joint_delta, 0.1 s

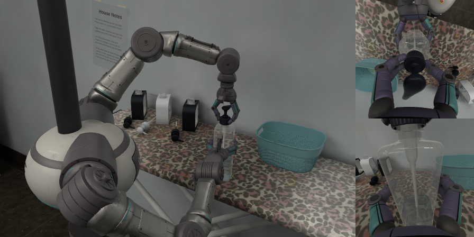R joints 45 2 120 87 29 17 -79, 390 169 852, 48 88 0, 88 -48 0, 51, tips 0 -32 96, 8 31 97, -8 30 97. L joints 142 15 25 76 -27 -75 -16, 390 170 929, -1 0 -100, -81 59 1, 24, tips 0 18 96, 8 -17 97, -8 -17 96. Torso joints 185. Camera 87 -763 1385, 16 89 -42, 98 -18 -1

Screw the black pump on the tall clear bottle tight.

R500500499498502499500485t500529493i500476495m500476496 L479529552495449478276485t500473486i500521491m500521491
